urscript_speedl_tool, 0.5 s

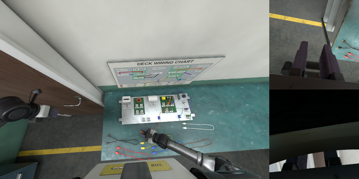R 68 829 -63, -80 52 29, -34 0 -94, 28. L -458 515 55, 0 100 0, 100 0 7, 24. Base. Head -4 69. Camera 852, 0 93 36, 100 0 0

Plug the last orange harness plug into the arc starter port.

speedl(in_tool([0.000, 0.000, 0.000, 0.00, 0.00, 0.00]), a=5) # right
rq_move(255) # right
speedl(in_tool([0.000, 0.000, 0.000, 0.00, 0.00, 0.00]), a=5) # left
rq_move(190) # left
set_base([0.000, 0.000, 0.000])
set_head([0.00, 0.00])
